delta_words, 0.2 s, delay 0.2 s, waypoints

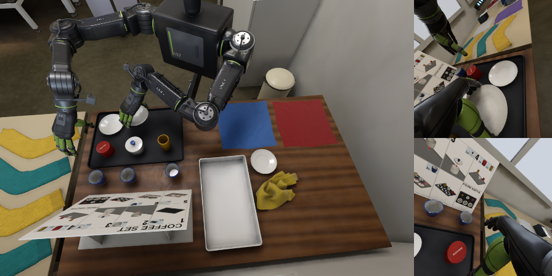R -469 651 315, 0 100 -1, -28 -1 -96, 96, tips 15 -15 121, 21 109 122, 4 109 124, -13 110 120, -28 108 100. L -322 723 472, -1 100 -1, 70 2 71, 96, tips 16 18 119, 22 -107 123, 4 -101 125, -13 -98 122, -28 -106 101. Base. Camera 802, 1 90 44, 100 -1 0

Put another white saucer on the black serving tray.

R right 1 down 1 near 1t500500500i500500500m500500500r500501500l500500499 L left 5 down 30 tipaway 0 close 3t497492502i499509502m500509500r501502500l500500500 B500500500
